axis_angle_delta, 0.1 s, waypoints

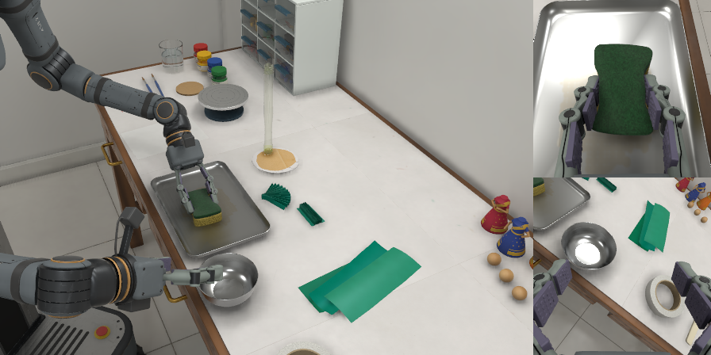R 622 -129 186, 38 77 -51, 91 -21 36, 106. L 479 191 29, 54 -54 -64, -71 -71 0, 47. Camera 919 -650 825, -25 75 -61, 95 32 0

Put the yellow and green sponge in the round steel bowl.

right position: 0.0 0.1 0.0; rotation: -0.97 -0.05 0.23 0.1
left position: -6.8 5.1 -0.1; rotation: -0.14 -0.54 0.83 0.3; gripper: 4.5
